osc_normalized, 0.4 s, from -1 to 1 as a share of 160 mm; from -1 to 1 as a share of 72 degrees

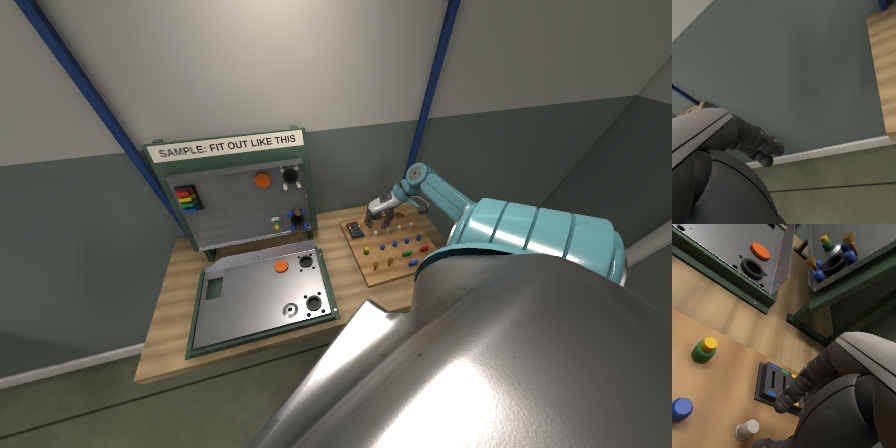R 323 -565 67, 0 0 -100, 81 59 0, 16, tips 15 25 124, 15 68 126, 6 44 74. L 362 302 255, 0 0 -100, -100 0 0, 96, tips 15 12 123, 21 -106 124, 4 -106 125. Base. Head -50 46. Camera 84 -61 633, 45 -53 -72, -76 -65 0

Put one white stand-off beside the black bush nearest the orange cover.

[-0.026, 0.029, -0.136, 0.000, 0.000, 0.000, 0.92, 0.000, 0.042, 0.002, 0.008, -0.052, 0.001, 0.000, 0.000, 0.000, 0.000, 0.000, 0.000, 0.000, 0.000, 0.000, -1.00, 0.000, 0.000, 0.000, 0.000, 0.000, 0.000, 0.000, 0.000, 0.000, 0.000, 0.000, 0.000, 0.000, 0.000]
